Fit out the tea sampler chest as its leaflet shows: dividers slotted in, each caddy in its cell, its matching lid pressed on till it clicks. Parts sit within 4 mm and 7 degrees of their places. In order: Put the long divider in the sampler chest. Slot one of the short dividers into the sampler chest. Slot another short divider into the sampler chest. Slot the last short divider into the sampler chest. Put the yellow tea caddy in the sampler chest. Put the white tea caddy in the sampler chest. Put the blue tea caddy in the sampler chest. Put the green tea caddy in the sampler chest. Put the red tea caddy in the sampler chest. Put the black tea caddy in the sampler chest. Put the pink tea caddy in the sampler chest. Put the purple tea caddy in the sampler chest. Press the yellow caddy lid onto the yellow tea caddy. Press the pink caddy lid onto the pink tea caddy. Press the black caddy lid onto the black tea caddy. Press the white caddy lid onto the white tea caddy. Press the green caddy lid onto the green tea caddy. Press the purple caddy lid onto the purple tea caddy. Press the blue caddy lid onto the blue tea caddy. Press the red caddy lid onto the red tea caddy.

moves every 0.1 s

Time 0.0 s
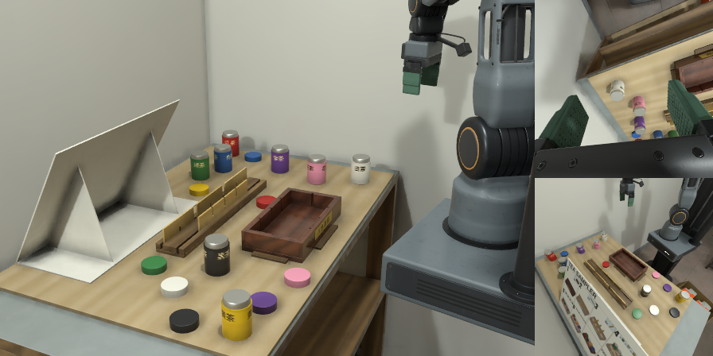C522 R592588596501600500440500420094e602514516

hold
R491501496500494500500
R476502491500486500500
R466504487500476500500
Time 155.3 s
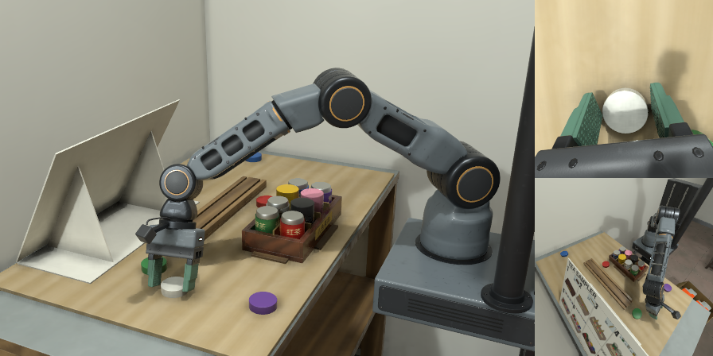C522 R455659496490592462403500526054e535574525

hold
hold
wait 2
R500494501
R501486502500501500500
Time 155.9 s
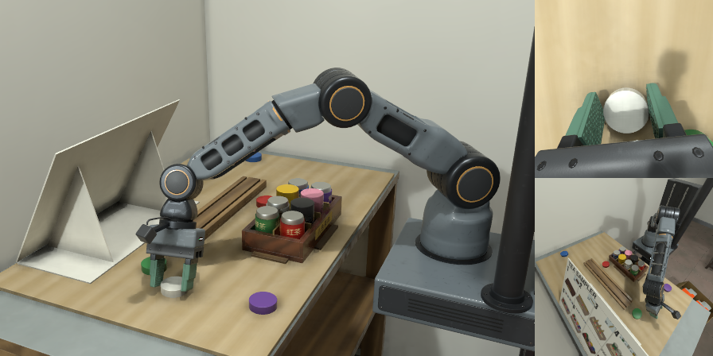C522 R455658496490592462403500526051e536574525

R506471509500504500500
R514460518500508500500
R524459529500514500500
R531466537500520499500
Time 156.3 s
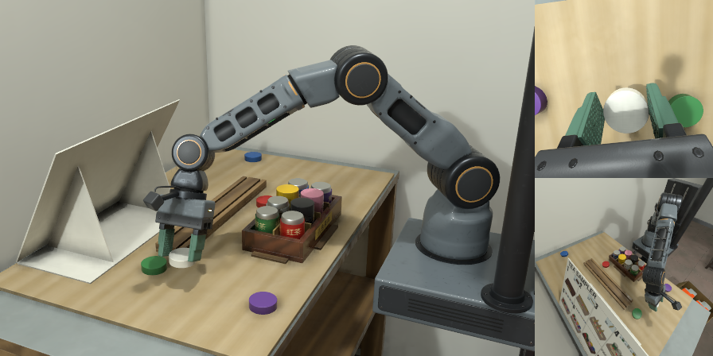C522 R461644503485592463407500537052e545562529

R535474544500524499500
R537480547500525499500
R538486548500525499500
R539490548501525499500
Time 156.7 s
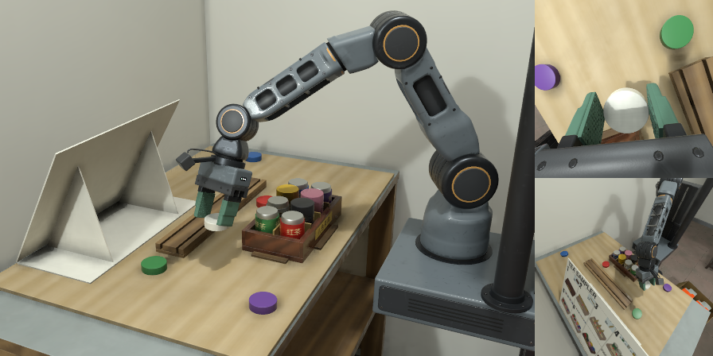C522 R476635521473591470426500567051e564548535

R540492549501524499500
R540494550500523499500
R540496550500522499500
R539498548501520499500
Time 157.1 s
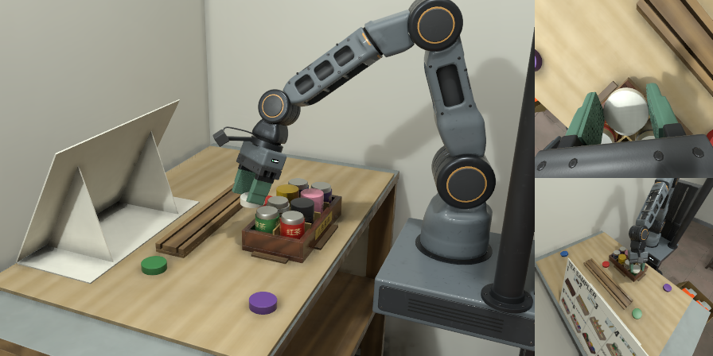C522 R493632541465592480452501588051e581541538

R534499542501515500500
R527500533501509500500
R516501519500505499500
R506501507500502499500
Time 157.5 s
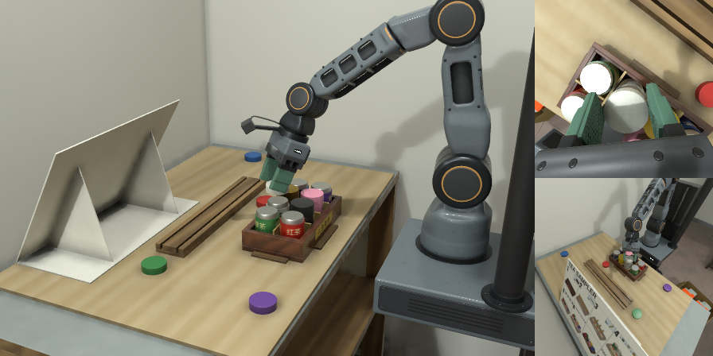C522 R504631555462592486466501594051e590539538

hold
hold
R499508500
R498515500
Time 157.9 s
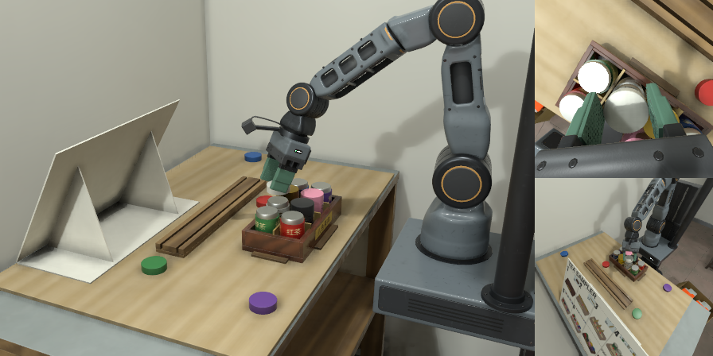C522 R504632555463592486466500594051e589540538

R499515501
R500511501
R501509500
R500510500
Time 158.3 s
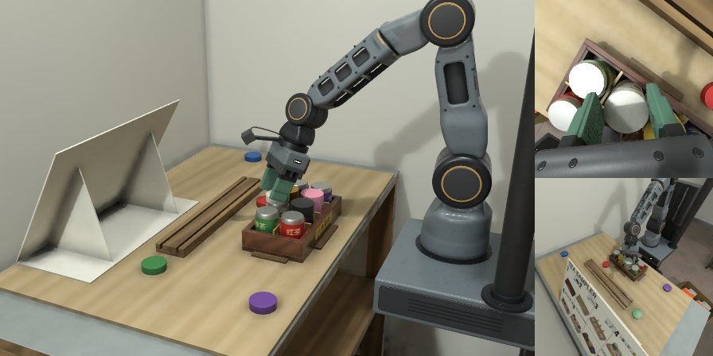C522 R504638555463592486466501594051e586540540

R500509500
R500507500
R500504500
hold
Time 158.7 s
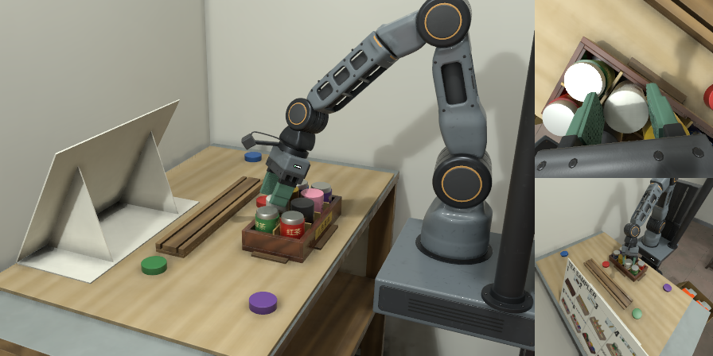C522 R504640555463592486466500594051e585540540

R500502500
R500501500
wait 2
R500501500500500500514
R500501500500500500507
hold
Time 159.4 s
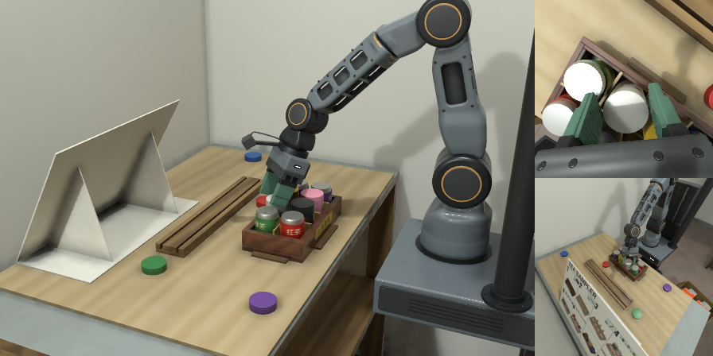C522 R504640555463592486466500594060e585540540

hold
hold
hold
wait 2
R500490500
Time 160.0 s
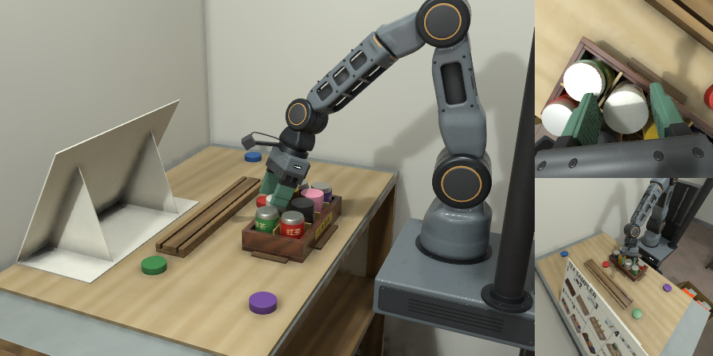C522 R504640555463592486466500594058e585540540

R497481498500500500512
R482481489501499498500
R464487479501498496500
R453495472501498495500
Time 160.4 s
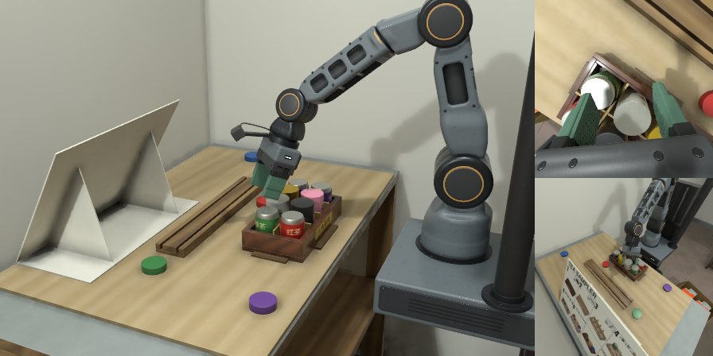C522 R497633551465593487465500594068e583541539

R452499470502498496500
R451503470502497496500
R451505470502497496500
R451508470501498496500
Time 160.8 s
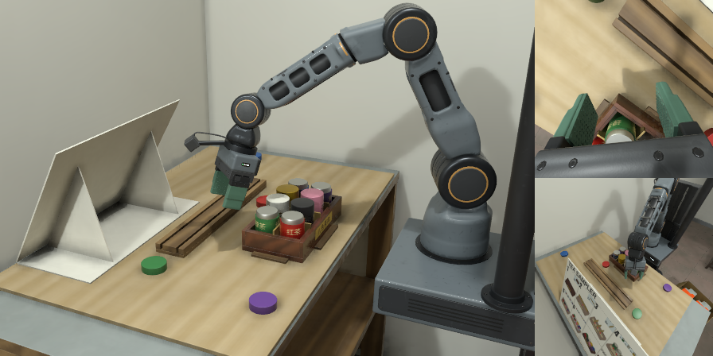C522 R476634539472595489462500592070e565547538

R452511470501498496500
R452515471501498496500
R452518472502498496500
R454522473501498497500
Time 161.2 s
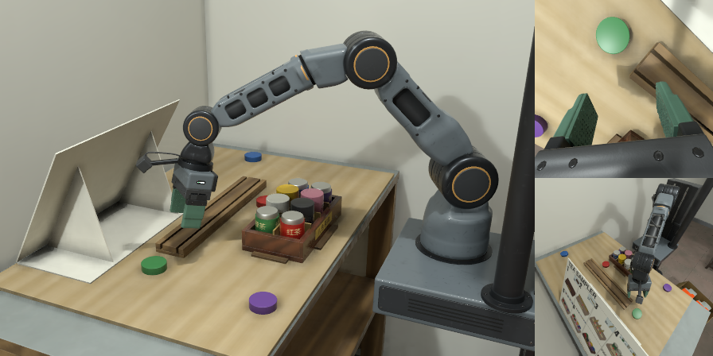C522 R456640527479597491460500592070e546561533

R458526475501498498500
R466527480
R475525485500499500500
R487515492
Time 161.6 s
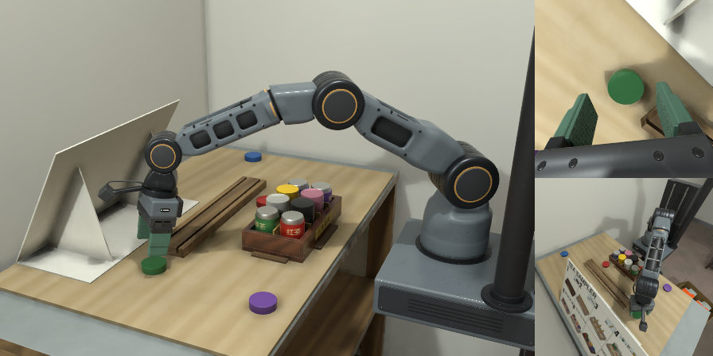C522 R442650519482598491458500591070e532578529

R496506498
R500500500
hold
R499501500
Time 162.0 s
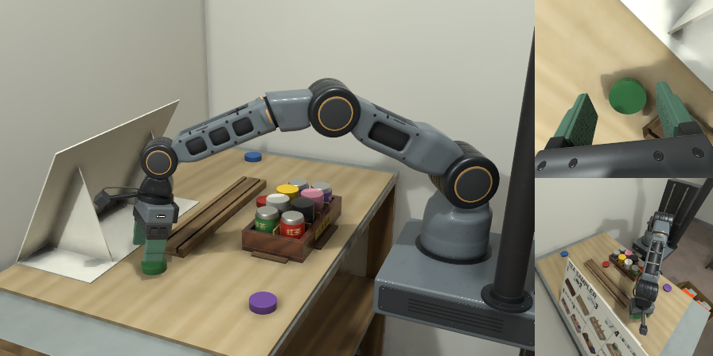C522 R441652518481598491458500591070e532580529

R499506501
R499513501
R499517501500501500500
R499516501500501500493
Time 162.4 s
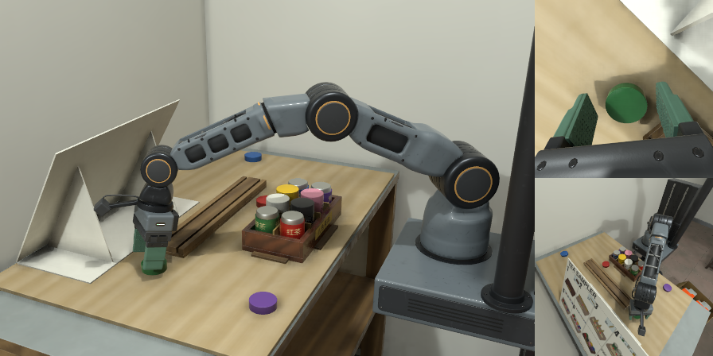C522 R440657518481598491458500591070e530582529

R500513501
R500508500
R500503500
hold
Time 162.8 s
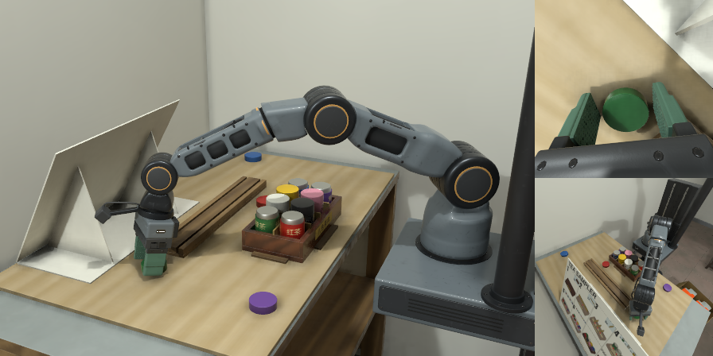C522 R440660518481598491459500591063e530584529

R500500500500500500477
hold
hold
hold
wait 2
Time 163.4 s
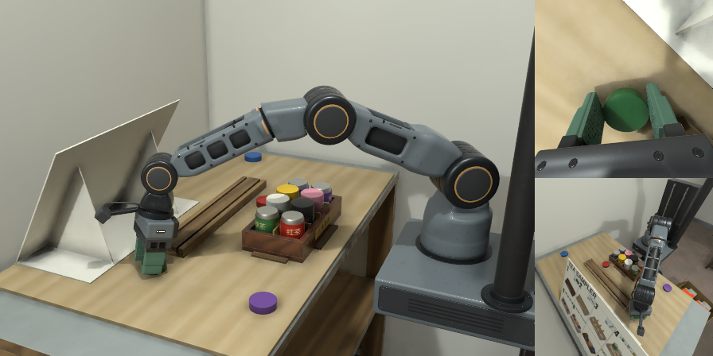C522 R440660518481598491459500591051e530584529

R500494500
R502487501
R513475506
R527467512500501500500
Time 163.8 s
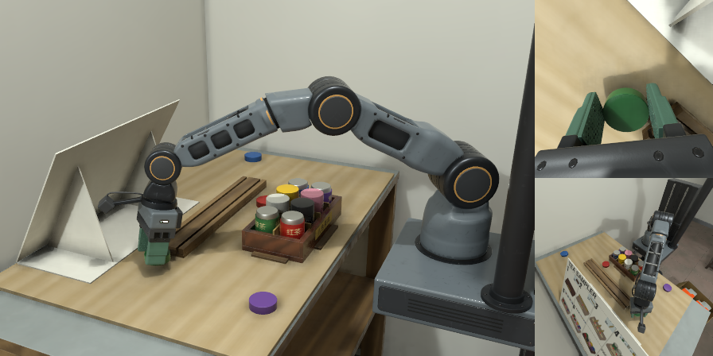C522 R443653520481598491459500591051e532579529

R540466517500502500500
R547471520500502500500
R551476521501502499500
R553479522501503499500
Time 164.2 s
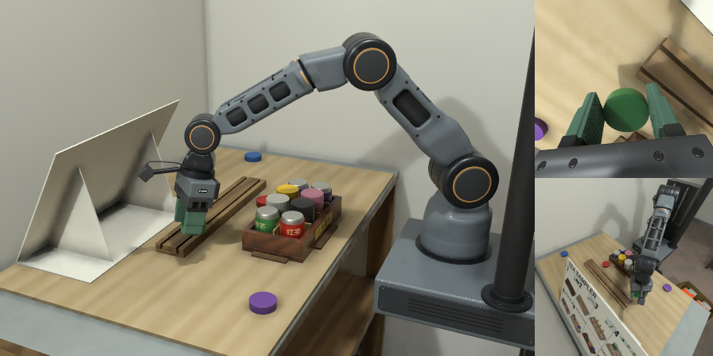C522 R463641528480598492462500592051e548559533

R554482522500503499500
R554484523500502499500
R554486523500502499500
R553488522500502499500
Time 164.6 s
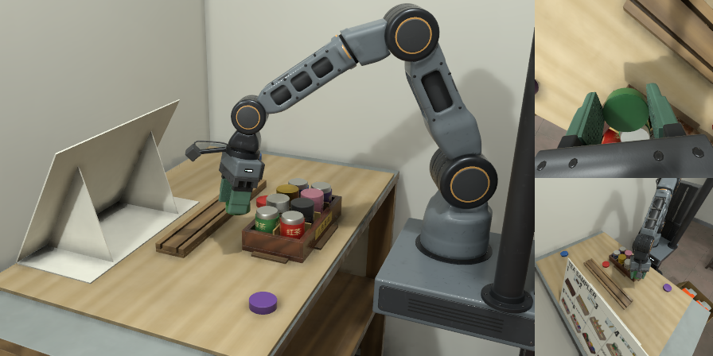C522 R485635537480598492465500594051e567546536

R546492519
R537495516500501499500
R521498509
hold
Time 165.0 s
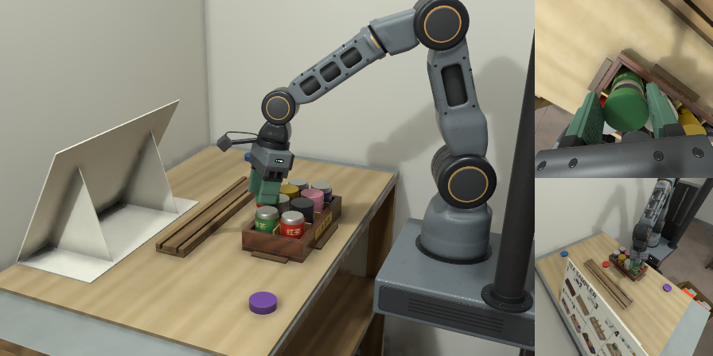C522 R498632542480598493466500594051e581541537

hold
hold
R499507501
R499513501
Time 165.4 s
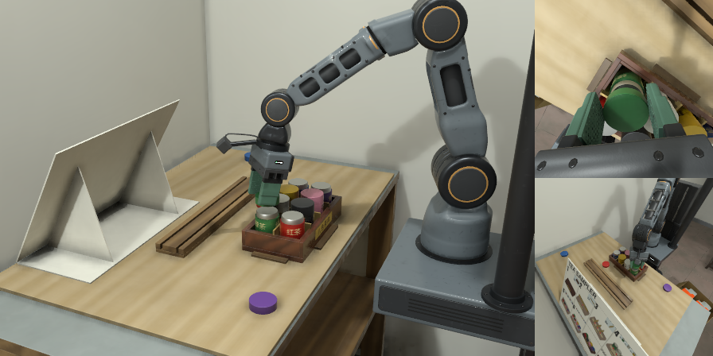C522 R498634542481598493466500594051e580541537

R499514501
R500511501
R500510500
R500509500
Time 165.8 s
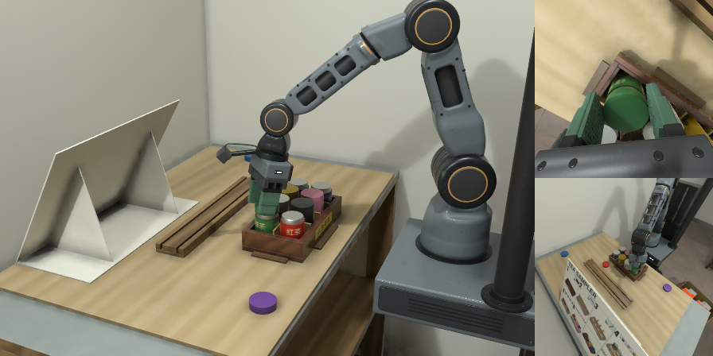C522 R498639542481598493466500594051e577542537

R500508500
R500507500
R500504500
hold
R500500500
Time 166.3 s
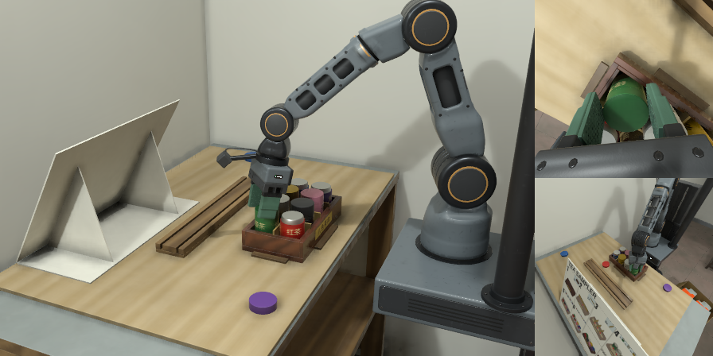C522 R498641542481598493466500594051e576543537

R500499500
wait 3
R500499500501500500515
R500499500501500500507
hold
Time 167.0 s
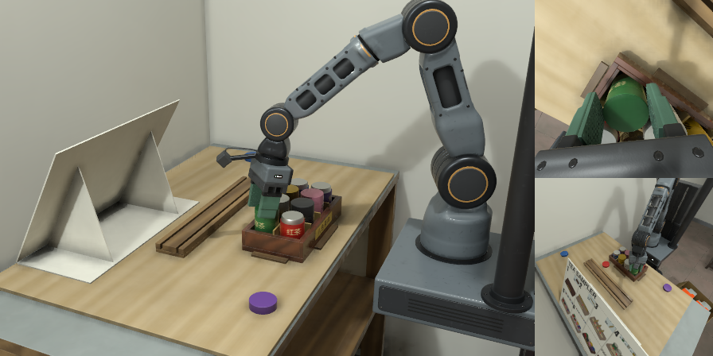C522 R498641542481598493466500594051e576543537

R500500501
hold
hold
hold
hold
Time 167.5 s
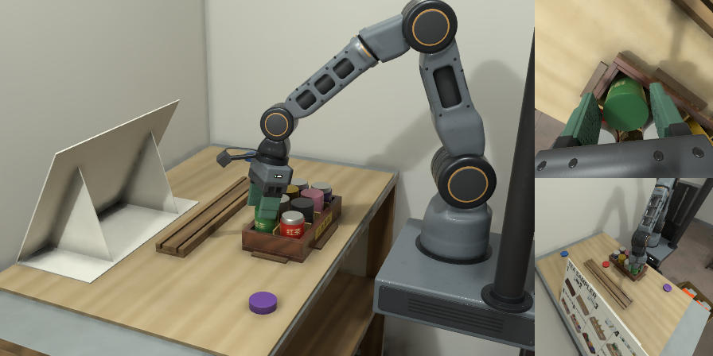C522 R498641542481598493466500594058e576543537

R500490500
R501481496500498500512
R502481476501489498500
R503488453502479495500
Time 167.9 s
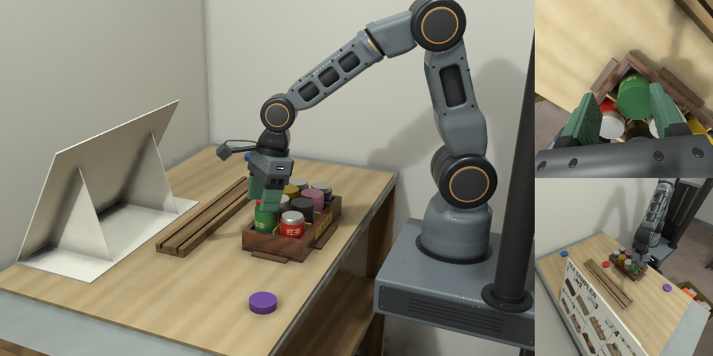C522 R498635538482598493460499592058e579542536

R503496440503473494500
R503503437504471494500
R503511437505471494500
R503518438505472495500
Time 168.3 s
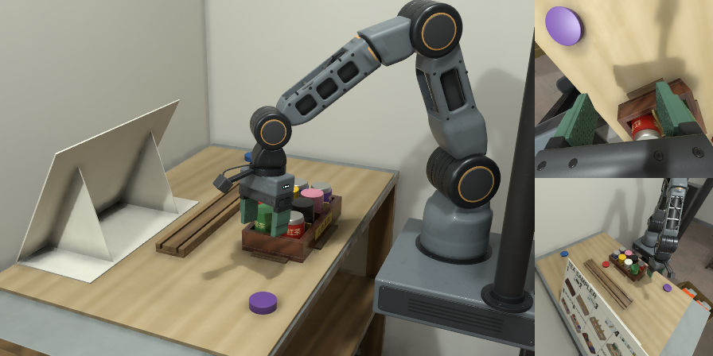C522 R499637510495600495424499565070e574543530

R503525442504475496500
R503531447504480497500
R502533458502487498500
R502531470501492499500
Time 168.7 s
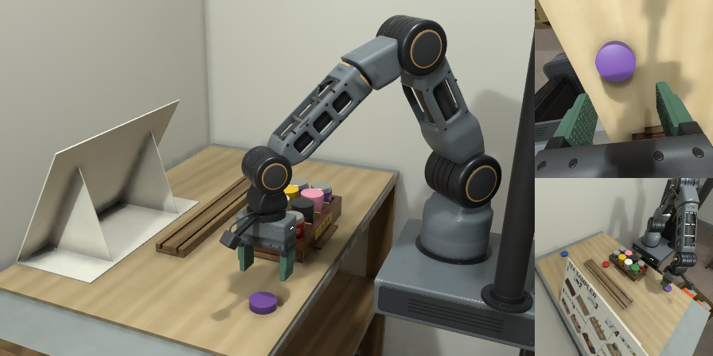C522 R500649490500600499410500544070e565549519

R501520485
hold
hold
hold
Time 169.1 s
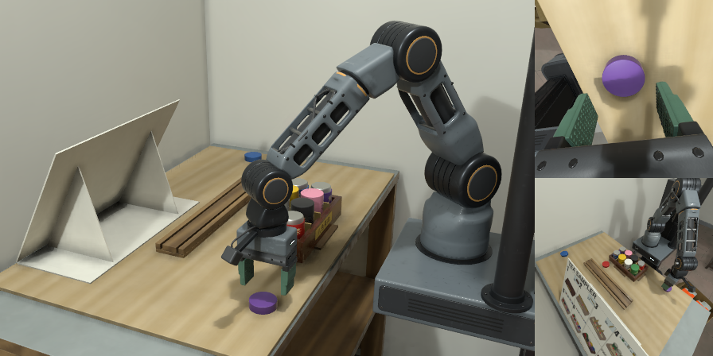C522 R500652488500600499410500543070e562551516

R499507500
R498513500
R498516500
R499515500500500500493
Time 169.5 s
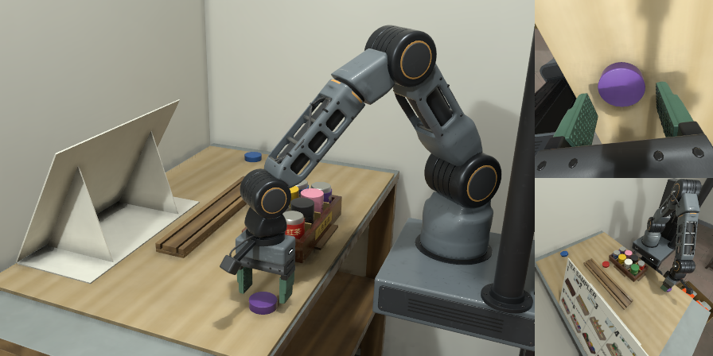C522 R499658488500600499410500543070e559553515

R500512500
R500508500
hold
hold
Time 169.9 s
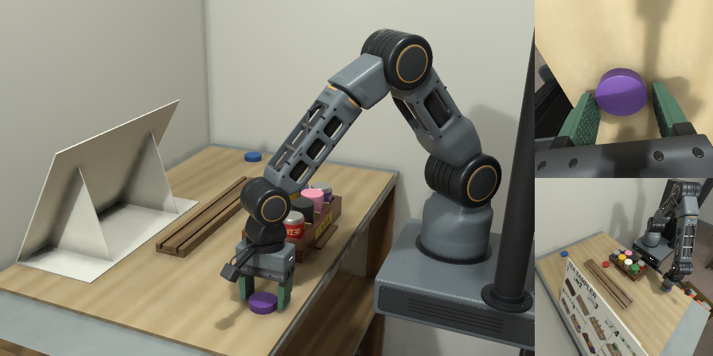C522 R499660488500600499410500543063e558555515

R500500500500500500477
hold
hold
hold
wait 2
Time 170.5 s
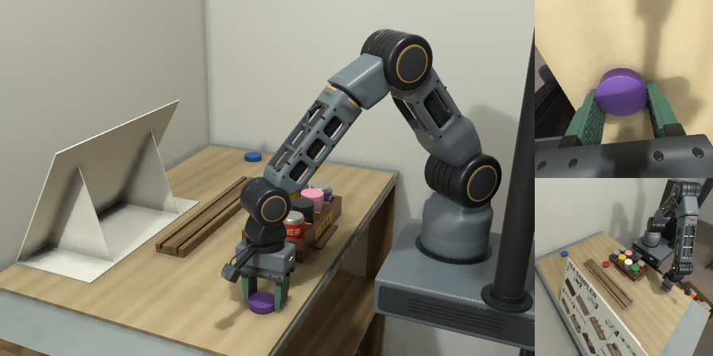C522 R499660487500600499410500543051e558555515

R500494500
R501486502
R504471509500502500500
R507460519500504500500
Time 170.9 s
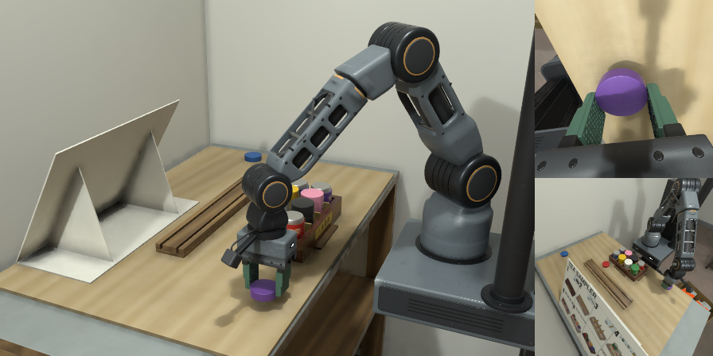C522 R500655489500600499410500544051e561552517

R512458532500507500500
R516464542500510500500
R519471549500512499500
R520477553500512499500
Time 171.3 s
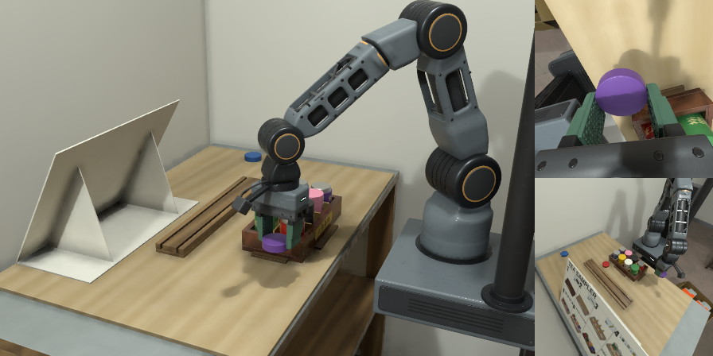C522 R507638507499600498418500557051e575543527

R521483554501513499500
R521487555501513500500
R522490556501513500500
R522493557500513499500
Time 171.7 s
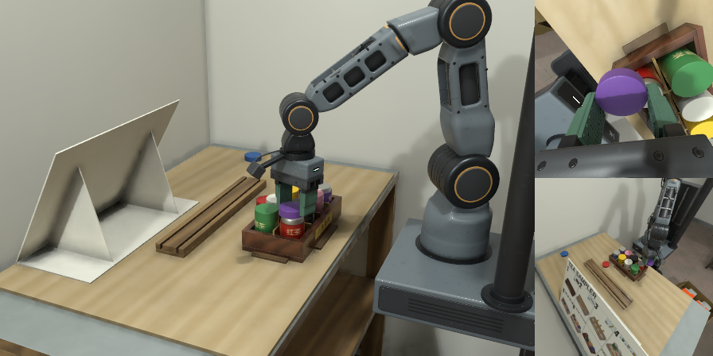C522 R517632530499600499430500571051e589540534

R522495557500513499500
R521497557501513500500
R522498557501512500500
R522500557501512499500
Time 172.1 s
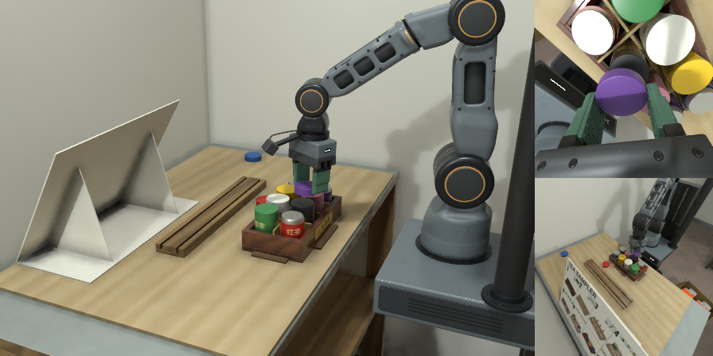C522 R526631554499600498443501582051e597539535

R521503557501511499500
R520504555501509500500
R518505548501506500500
R515506538501504499500
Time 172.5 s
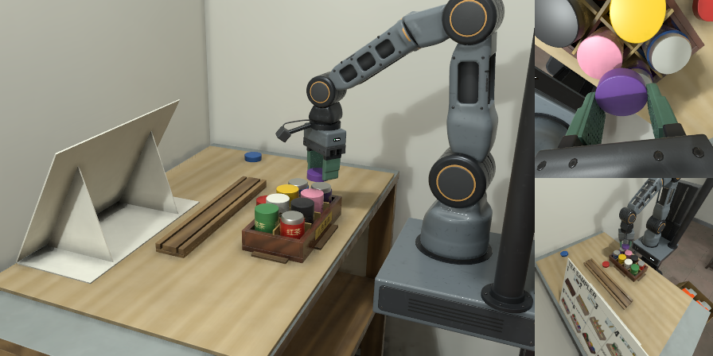C522 R534633575499600499453501588051e597539537

R508504522
hold
R500501501
hold
